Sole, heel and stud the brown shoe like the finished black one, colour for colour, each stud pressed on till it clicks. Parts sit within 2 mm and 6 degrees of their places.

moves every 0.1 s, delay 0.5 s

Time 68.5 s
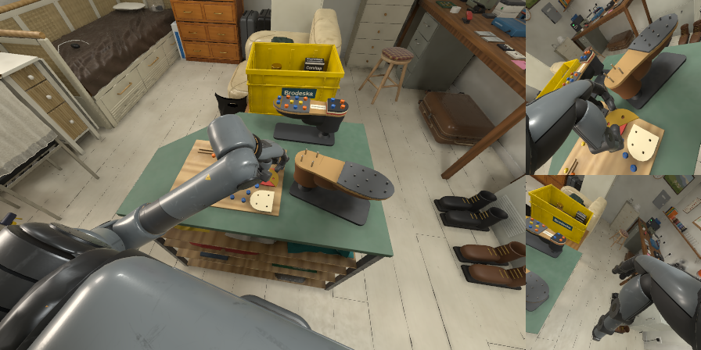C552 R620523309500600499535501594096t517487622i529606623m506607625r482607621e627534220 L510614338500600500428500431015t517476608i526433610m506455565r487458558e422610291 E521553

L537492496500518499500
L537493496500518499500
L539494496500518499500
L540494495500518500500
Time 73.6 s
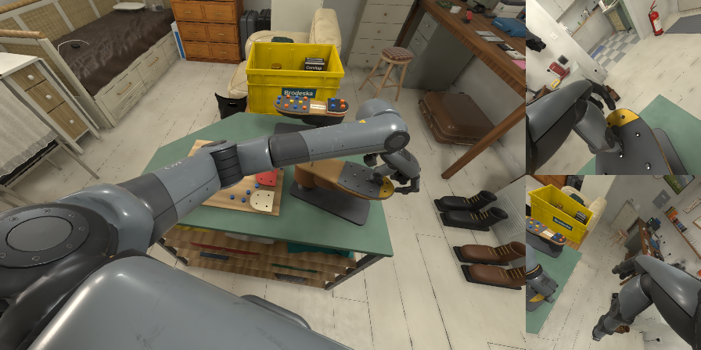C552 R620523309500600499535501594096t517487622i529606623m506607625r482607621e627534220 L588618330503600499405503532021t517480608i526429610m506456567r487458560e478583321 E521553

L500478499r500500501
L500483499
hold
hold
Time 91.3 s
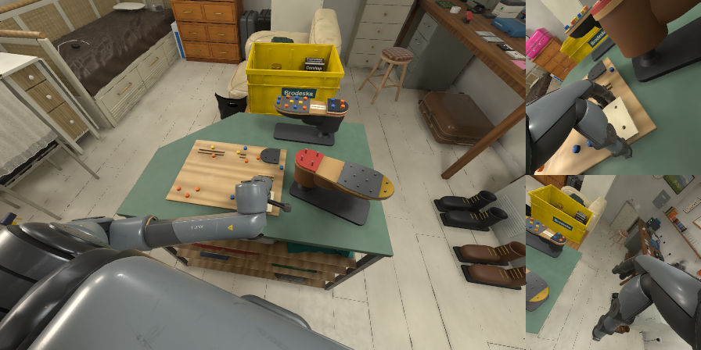C552 R620523309500600499535501594096t517487622i529606623m506607625r482607621e627534220 L502652339500600500486500401086t516505624i528402625m506402624r487460566e412605287 E521553

L500501500m500505500
Lt500499500i500501500m500500501
Lt500494501i500504500m500502500r500500499
L500502499t500490501i500506500m500503500r500500497
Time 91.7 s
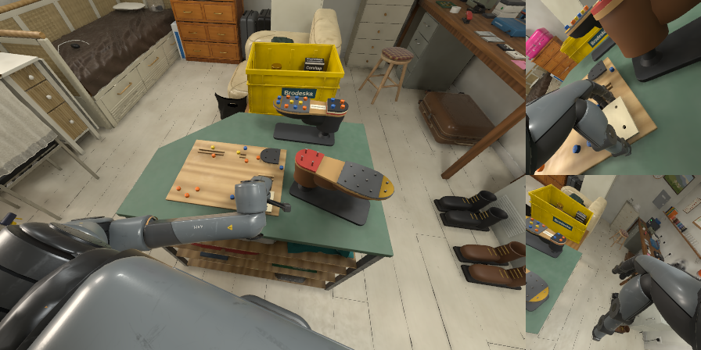C552 R620523309500600499535501594096t517487622i529606623m506607625r482607621e627534220 L502652339500600500486500401078t517502624i528407625m506407624r487460566e412605287 E521553

L500502500t500491501
Lm500504500r500500497
Li500504500r500500497
Lt501493501
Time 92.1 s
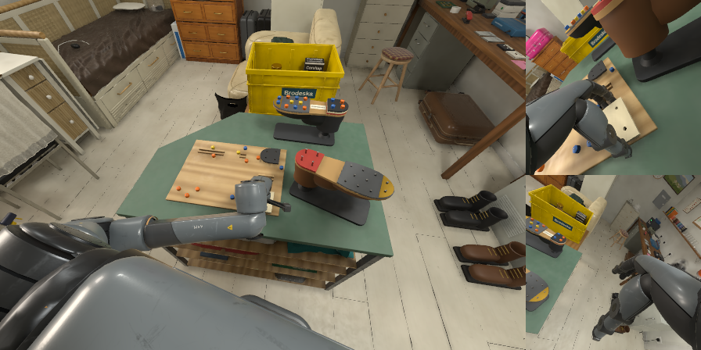C552 R620523309500600499535501594096t517487622i529606623m506607625r482607621e627534220 L502652339500600500486500401078t517504624i528409625m506410625r487460566e412605287 E521553

Lr500500497
L500496500
L500487500r500499497
L501476500500501499500
L502464500500503499500
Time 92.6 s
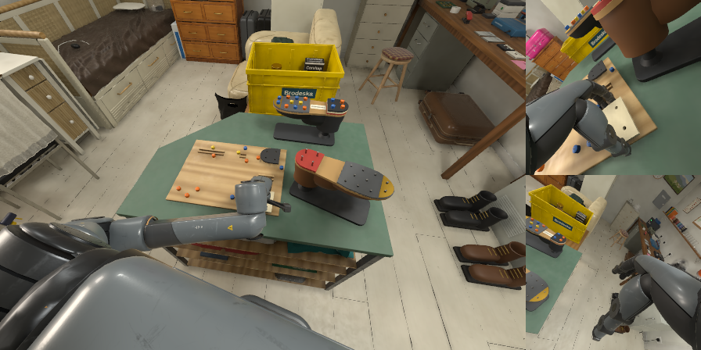C552 R620523309500600499535501594096t517487622i529606623m506607625r482607621e627534220 L502652339500600501486501401076t516502624i528409624m506410624r487460562e412606287 E521553

L503456502500505500500t500493501m500504500r500499498
L505453503500506500500e503489519
L508452504500507500500
L512453506500507500500
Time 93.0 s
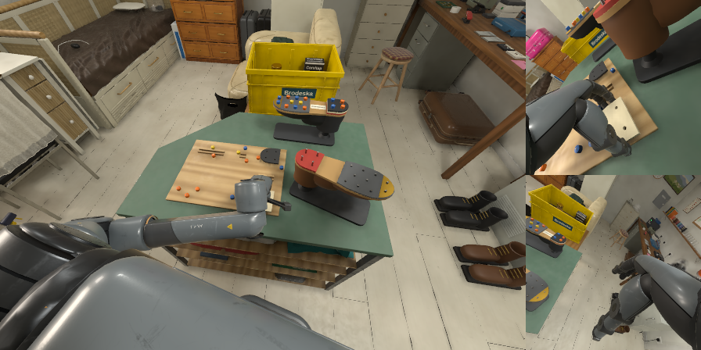C552 R620523309500600499535501594096t517487622i529606623m506607625r482607621e627534220 L502648339500600500486500401076t517502624i528409624m506410624r487459559e411605288 E521553

L517455508500508500500
L523458510500508500500
L528463513500508500500
L533470516500508500500
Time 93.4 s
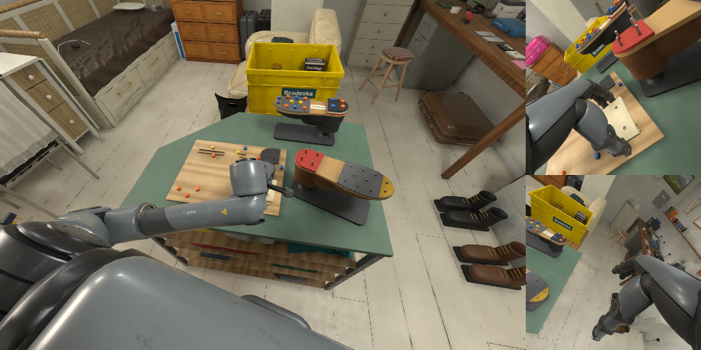C552 R620523309500600499535501594096t517487622i529606623m506607625r482607621e627534220 L504626340501600500476501403076t517502624i528410624m506410625r487458556e412601295 E521553

L538480518500507500500
L540491519500507500500
L538501518500506500500
L531509516501505499500e520494510
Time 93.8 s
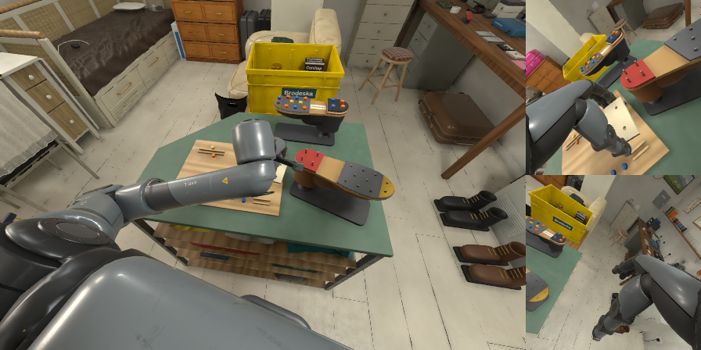C552 R620523309500600499535501594096t517487622i529606623m506607625r482607621e627534220 L512610344501600500466501406076t516502624i528410624m506410625r487458556e423598308 E521553

L523514511501503499500
L513516506
L506513503
L502507501
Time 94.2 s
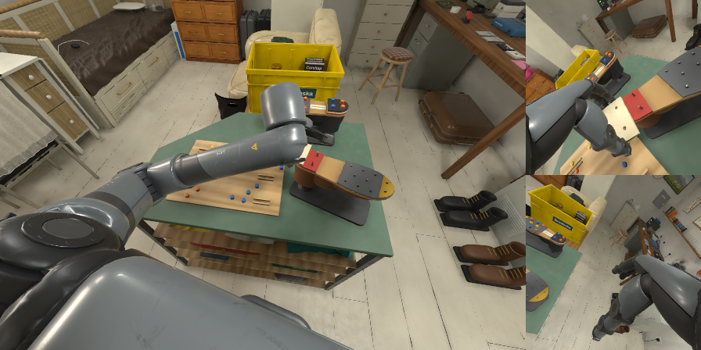C552 R620523309500600499535501594096t517487622i529606623m506607625r482607621e627534220 L529602352500600500456500410076t516502624i528410624m506410625r487458556e439594317 E521553

hold
hold
hold
L499502500
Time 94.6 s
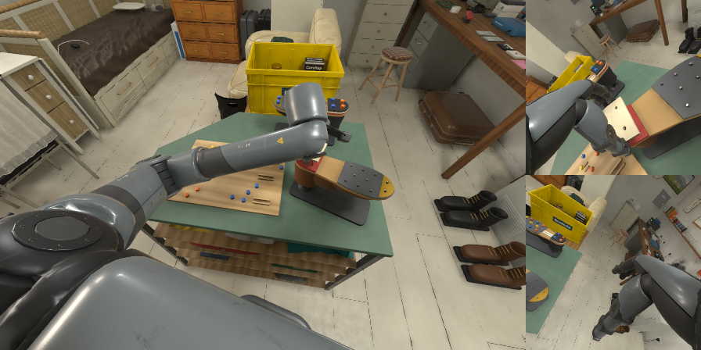C552 R620523309500600499535501594096t517487622i529606623m506607625r482607621e627534220 L538608356500600500452500412076t516502624i528410624m506410625r487458556e443594318 E521553

L500503501501501501500
L500503501501501502500
L500503500501500502500
hold
L500501500
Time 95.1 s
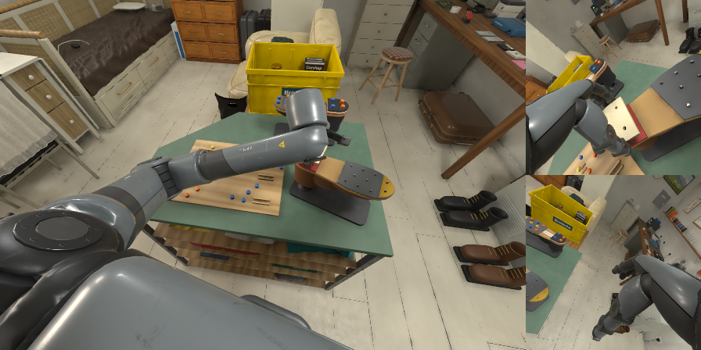C552 R620523309500600499535501594096t517487622i529606623m506607625r482607621e627534220 L538609357501600501453501412076t516502624i528410624m506410625r487458556e442594318 E521553

hold
hold
hold
hold
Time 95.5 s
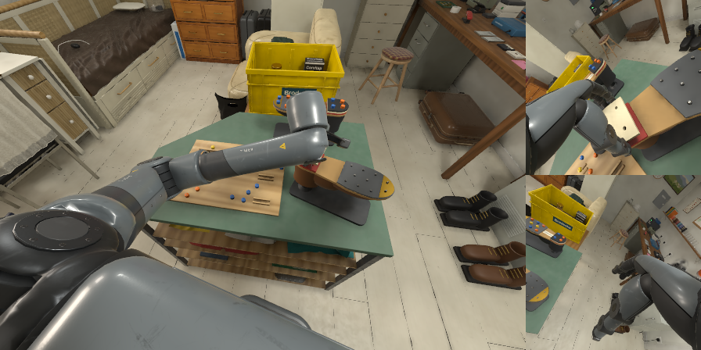C552 R620523309500600499535501594096t517487622i529606623m506607625r482607621e627534220 L538611357498600502452501412076t516502624i528410624m506410625r487458556e443594318 E521553

L501501500
L501503500500499500500
L500504500
L499505500
L500505500
L500504500
